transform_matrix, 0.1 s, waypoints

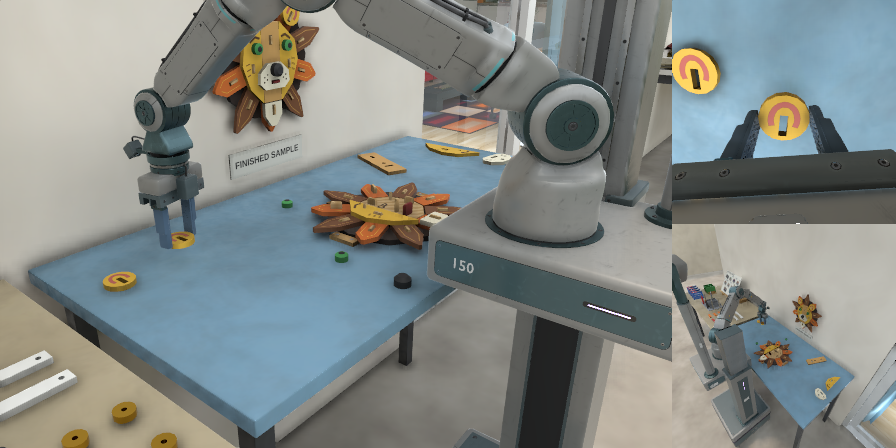R 308 -549 880, 0 0 -100, -98 -21 0, 52. Base. Camera 865 269 1302, -71 -58 -39, -63 78 -1
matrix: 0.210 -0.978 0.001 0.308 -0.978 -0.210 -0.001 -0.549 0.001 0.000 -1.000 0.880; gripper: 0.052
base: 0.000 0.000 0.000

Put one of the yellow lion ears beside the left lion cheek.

matrix: 0.179 -0.984 0.003 0.282 -0.984 -0.179 -0.003 -0.540 0.003 -0.002 -1.000 0.894; gripper: 0.042
